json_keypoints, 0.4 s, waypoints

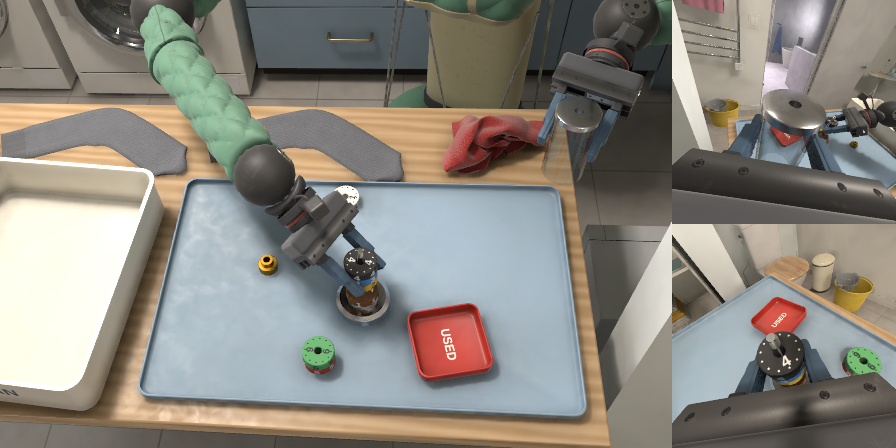R 924 138 98, 15 81 -57, 98 -18 0, 44. L 714 349 260, 96 -9 -26, -9 -100 0, 57. Camera 1428 386 1023, -50 -29 -82, -42 90 -6
{"right": {"points": [906.5, 41.3, 166.3, 892.4, 143.9, 97.8, 955.4, 132.5, 97.7]}, "left": {"points": [598.9, 358.8, 290.7, 711.0, 310.2, 259.8, 717.8, 386.9, 259.7]}}

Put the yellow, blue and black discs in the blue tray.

{"right": {"points": [912.9, 39.8, 251.5, 903.8, 141.6, 183.1, 956.8, 132.0, 183.0]}, "left": {"points": [598.7, 358.8, 291.1, 711.3, 315.1, 260.2, 717.2, 382.0, 260.0]}}
